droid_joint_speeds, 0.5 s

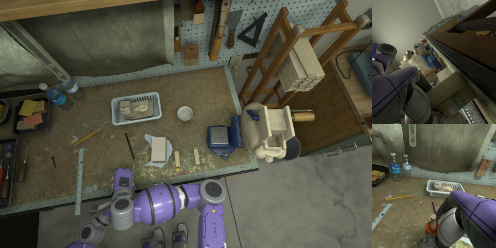R joints 64 19 -73 125 20 -99 107, 392 73 161, 12 42 -90, 97 -26 1, 14, tips 15 27 125, 15 68 126, 6 44 74, -10 40 66. L joints -3 37 -30 117 -42 6 -23, 387 67 80, 99 -14 -4, 14 99 0, 29, tips 15 -21 124, 19 -65 125, 5 -65 125, -12 -65 121. Torso joints 533. Camera 273 -194 983, 34 -5 -94, -17 -98 -1

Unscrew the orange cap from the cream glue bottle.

[0.02, 0.15, 0.05, 0.00, 0.22, 0.35, -0.30, 1.00, 0.004, 0.025, -0.007, 0.005, -0.025, -0.009, 0.000, 0.000, -0.011, 0.000, 0.000, -0.010, 0.00, 0.00, 0.00, 0.00, 0.00, 0.00, 0.00, 0.85, 0.000, 0.000, 0.000, 0.000, 0.000, 0.000, 0.000, 0.000, 0.000, 0.000, 0.000, 0.000, 0.000]
